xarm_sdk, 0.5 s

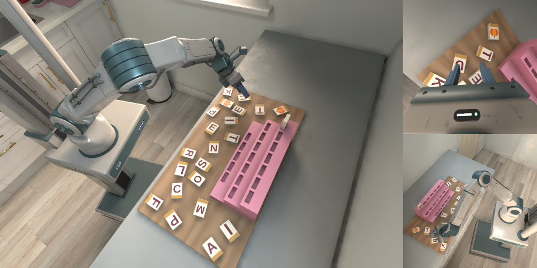R 577 341 77, 52 5 -85, 59 -75 32, 47. Base. Camera 670 -281 718, -26 50 -83, 95 30 -11
arm.set_servo_cartesian([576.6, 341.1, 77.4, 159.6, -24.6, 46.9])
arm.set_gripper_position(362)
base.move(0.0, 0.0, 0.0)

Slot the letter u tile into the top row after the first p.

arm.set_servo_cartesian([560.2, 358.5, 58.6, 181.0, -34.8, 21.0])
base.move(-0.1, 0.0, 0.0)
